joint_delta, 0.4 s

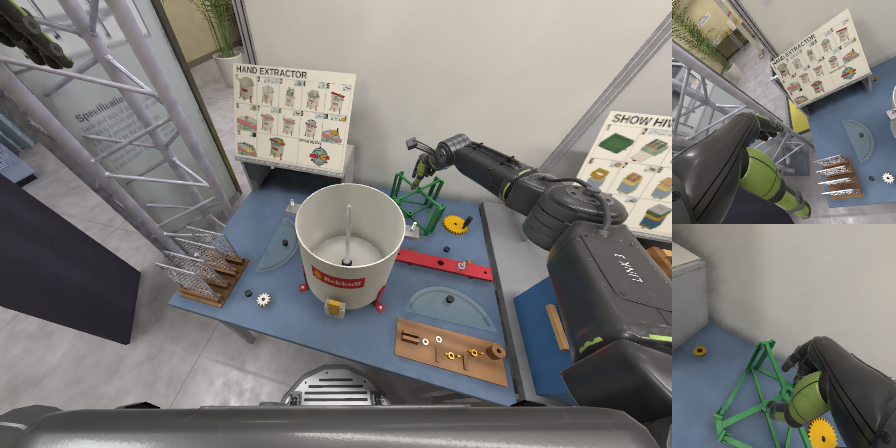R joints 79 30 -91 45 73 -43 41, 720 -277 892, 5 18 -98, 97 -25 0, 29, tips 15 16 124, 15 77 125, 7 43 74, -10 40 66, -22 39 59. L joints 123 66 -66 98 91 -111 32, 395 361 1312, -1 0 -100, -100 0 1, 96, tips 15 12 123, 21 -106 124, 4 -106 125, -13 -107 122, -28 -104 102. Torso joints 433. Base. Camera 100 1 1397, 64 0 -77, 0 -100 0

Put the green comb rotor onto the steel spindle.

R477497521454525520439499t500500500m500501500r500500499l500500500 B500500500
